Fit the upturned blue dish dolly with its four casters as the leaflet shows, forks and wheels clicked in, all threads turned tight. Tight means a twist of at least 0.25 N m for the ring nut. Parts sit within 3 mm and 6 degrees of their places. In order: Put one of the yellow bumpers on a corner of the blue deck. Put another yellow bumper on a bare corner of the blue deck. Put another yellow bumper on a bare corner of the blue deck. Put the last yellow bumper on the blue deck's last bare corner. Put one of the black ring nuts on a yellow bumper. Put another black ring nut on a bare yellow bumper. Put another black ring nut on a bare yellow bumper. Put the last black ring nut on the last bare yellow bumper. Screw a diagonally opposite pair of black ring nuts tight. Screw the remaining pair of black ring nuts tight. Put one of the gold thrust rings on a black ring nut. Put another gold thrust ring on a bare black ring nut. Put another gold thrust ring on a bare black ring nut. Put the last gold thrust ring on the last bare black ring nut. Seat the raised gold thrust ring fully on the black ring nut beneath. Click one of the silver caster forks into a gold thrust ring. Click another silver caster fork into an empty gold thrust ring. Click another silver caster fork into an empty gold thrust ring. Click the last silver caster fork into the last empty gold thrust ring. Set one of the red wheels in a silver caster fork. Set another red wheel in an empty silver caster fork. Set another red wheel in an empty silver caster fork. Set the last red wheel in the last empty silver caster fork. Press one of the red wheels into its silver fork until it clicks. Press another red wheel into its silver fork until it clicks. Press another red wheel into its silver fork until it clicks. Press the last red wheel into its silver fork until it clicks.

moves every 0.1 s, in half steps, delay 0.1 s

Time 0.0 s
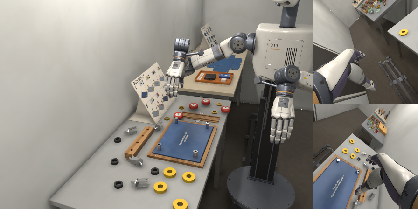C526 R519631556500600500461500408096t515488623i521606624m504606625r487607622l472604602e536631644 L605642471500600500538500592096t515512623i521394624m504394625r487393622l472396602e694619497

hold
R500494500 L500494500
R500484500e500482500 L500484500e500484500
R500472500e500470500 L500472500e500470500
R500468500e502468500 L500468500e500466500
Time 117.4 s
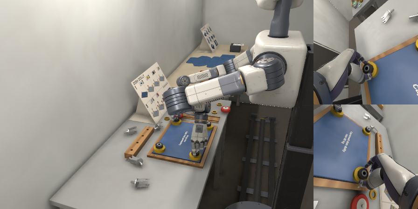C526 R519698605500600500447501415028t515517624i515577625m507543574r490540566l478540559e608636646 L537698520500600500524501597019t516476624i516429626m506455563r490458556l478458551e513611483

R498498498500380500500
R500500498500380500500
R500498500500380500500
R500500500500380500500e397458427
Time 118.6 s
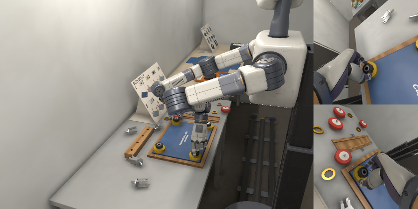C526 R519697605500600500599500516028t515517624i515577625m507543574r490540566l478540559e566622617 L537698520500600500524500597019t516477624i516430626m506455563r490458556l478458551e513611483

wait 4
L500496500
hold
hold
R504500500500504502500t500506500i500494500 Lt499487497i501513497r500499499
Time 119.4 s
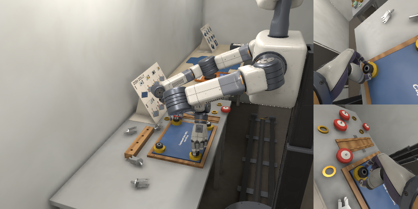C526 R519697605501600500599499517028t515517624i515577625m507543574r490540566l478540559e566622616 L537698520500600500524500597019t516477624i516429626m506455563r490458556l478458551e513611483

R506502501500516502500t500512500i500488500 L502496498502492498500t500496499i501504499r500499500
R504502500500554500500t500512500i500488500 L502496498502456498500t500501500i500499500r500501500
R500502500500592500500t500501499i500498499 L502498498500414500500t500503500i500497500r500501500
R500502500500616500500t501507498i501493498m500500498r500500498l501500498 L500500500500386500500t501505500i500495500e507520454
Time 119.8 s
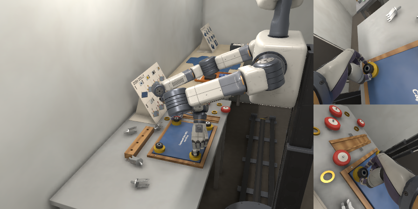C526 R519697605500600500600500496020t514523625i515571626m507543574r490540566l478540559e567623617 L537697520500600501507499600021t515478624i516428626m506455563r490458556l478458551e513612481

R500502500498618500500t502514496i502487496m500500497r500500497e541518555 L500502500500382500500t501506500i500494500m500501505r500501504l501502503
R500498500498596500500i502486497m500500497l501500497 L500500500500406498500t500505500i499496500m500501506l500501503
R500498500498566500500t502517496i502484496m500500497r500500497 L500500500500436498500t499502500i499499500m500500506r500501507l500501504
R502498500500546500500m500500497r500500497l500500498 L500500500500454500500m500500506l500501502
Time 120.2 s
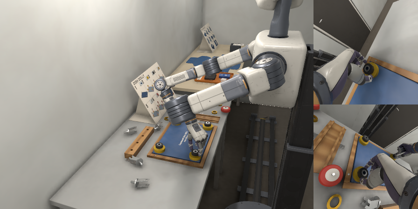C526 R519698605500600500574500433019t514523624i516570625m507543571r490540563l479540557e573626625 L537697520500600500442500582030t515484624i515423626m506456567r490459560l478459554e515615472

R500498500500542500500t503517496m500500497l500500498 L500500498500458500500t500499500m500500506r500500504l501502504
R500498500500540500500m500500497r500500497l500500498 L500500498500460500500
R502498500500546500500 L500500500502456500500r500500502l501501503
R502500500500570500500m500500497r500501497l500501498 L502500500500432500500l500500502
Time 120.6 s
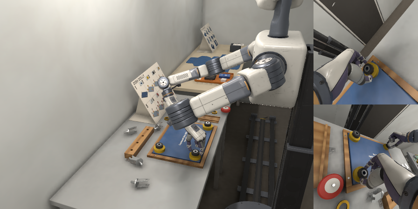C526 R519698605500600500553500415019t515523624i516570625m507543567r490540560l479540554e579628630 L537697520500600500422500562029t515484624i515423626m506456574r490460564l479461558e516617466

R502500500500600500500e590524566 L502500500500402500500e520502424
R502498500500620502500 L500500498500382500500
R504498500498624502500m500501498r500501498l500501498 L500498498502378500500r500500501
R504498498498618502500 L500498498502384500500e540492402
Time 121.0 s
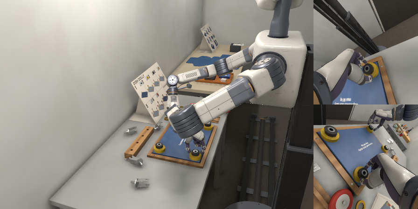C526 R519698605499600501480500402019t514523624i515570625m507543564r490541557l479541552e598634643 L537697520500600500400500493029t515483624i515423626m506456574r490460566l479461559e521618449

R504500498498612500500 L500500498502390500500
R502500498500604500500t505517496m500501499r499502499e572514522 L502500500502398500500
R502500498500600502500 L502500500502404500500
R502500496500594502500 L502498500502408500500
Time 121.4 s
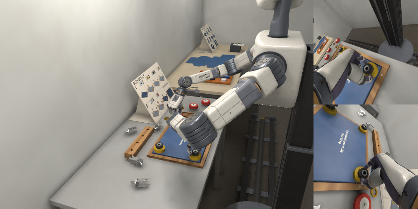C526 R519698605500600500427500432019t514523624i515570625m507545563r490542556l478542551e610635648 L537697520500600500422500437029t515483624i515423626m506456574r490460566l479461559e527616436

R502500496500592502500 L500500498500410500500
R502498496500590500500 L502500498500412500500
R502498496500590500500 L504500500500414498500e553520453
R500498496500590500500 L504498500502414498500e571544455
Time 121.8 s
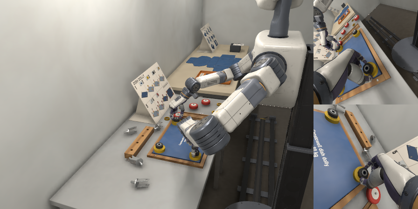C526 R519698605500600500401500485019t514523624i515570625m507545563r490543556l478542551e618642645 L537697520500600499470499405029t515483624i515423626m506456574r490460566l479461559e534614425

R500498496502588502500 L502500498500414500500
R501498494502588500500 L500500498500412502500
R499498494502594500500 L500500500500406502500
R498498496500602498500 L498500500500400500500
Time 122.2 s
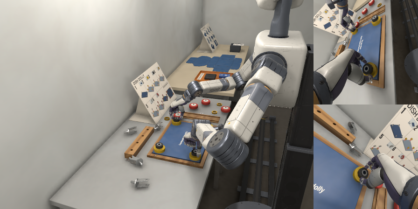C526 R519698605499600500413499548019t515523624i515570625m507545563r490543556l478542551e617655629 L538697520501600500533500406029t515483624i515423626m506456574r490460566l479461559e549625418

R498498496502612498500 L498500500500390500500
R498498496502620498500 L496500500500382502500
R498498496502624498500e420514383 L498502500500376502500
R496498496502620498500 L498502500498374500500
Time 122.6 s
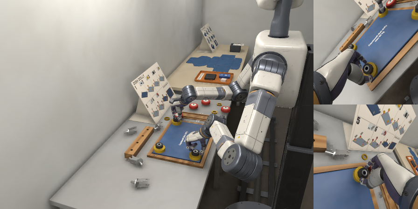C526 R520698605499600500469500595019t515523624i515570625m507545563r490543556l478542551e606662608 L537697520500600501588500453029t515483624i515423626m506456574r490460566l479461559e563643424

R496498496502584498500 L500502500498374500500
R498498496502542498500 L502502500496378500500e567602628
L504502500496416500500
R498498498 L504500502496458498500
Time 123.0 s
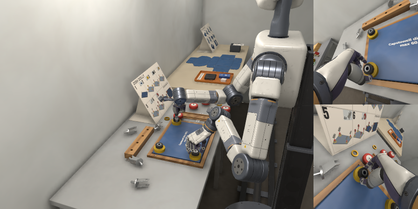C526 R520698605500600501507499600019t515523624i515570625m507545563r490543556l478542551e598661599 L537697520500600501597500525029t515483624i515423626m506456574r490460566l479461559e575662444

hold
hold
hold
hold
